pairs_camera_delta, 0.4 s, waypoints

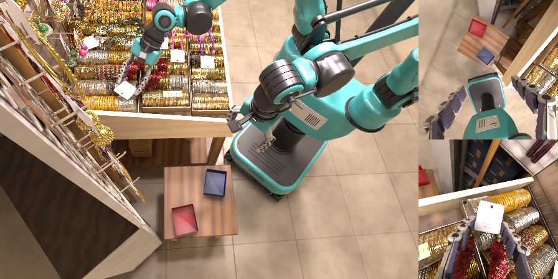R -275 -192 873, -55 67 50, -81 -57 -13, 54. L 102 -13 709, -13 37 92, -73 -67 16, 97. Camera 1617, 10 -42 -90

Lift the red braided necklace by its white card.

R: position x=+38 y=-59 z=-71 rotation rx=-2.9 ry=-1.8 rz=-13.6 grip=-10 | L: position x=-28 y=-74 z=-17 rotation rx=+15.4 ry=-5.7 rz=+14.2 grip=-19
